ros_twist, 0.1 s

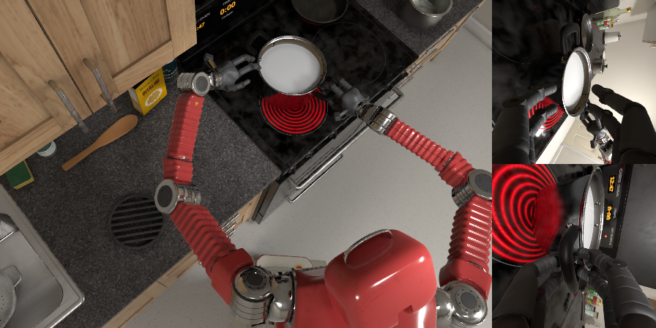R 729 -7 125, 69 58 -43, 32 29 90, 8, tips 18 -12 147, 18 12 147, -18 12 147, -18 -12 147. L 730 273 186, 56 -69 -46, 21 -42 88, 52, tips 18 34 147, 18 -34 147, -18 -34 147, -18 34 147. Camera -18 332 1328, 35 -5 -94, 5 -100 8

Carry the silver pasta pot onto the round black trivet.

right_twist: {linear: {x: -0.003, y: 0.004, z: 0.002}, angular: {x: 0.00, y: 0.00, z: 0.00}}
right_gripper: {position: 0.000}
right_thumb: {thumb_x: 0.000, thumb_y: 0.021, thumb_z: 0.000}
right_index: {index_x: 0.000, index_y: -0.027, index_z: 0.000}
right_middle: {middle_x: 0.000, middle_y: -0.027, middle_z: 0.000}
right_ring: {ring_x: 0.000, ring_y: 0.017, ring_z: 0.001}
left_twist: {linear: {x: 0.000, y: 0.000, z: 0.000}, angular: {x: 0.00, y: 0.00, z: 0.00}}
left_gripper: {position: 0.052}
left_thumb: {thumb_x: 0.000, thumb_y: 0.000, thumb_z: 0.000}
left_index: {index_x: 0.000, index_y: 0.000, index_z: 0.000}
left_middle: {middle_x: 0.000, middle_y: 0.000, middle_z: 0.000}
left_ring: {ring_x: 0.000, ring_y: 0.000, ring_z: 0.000}
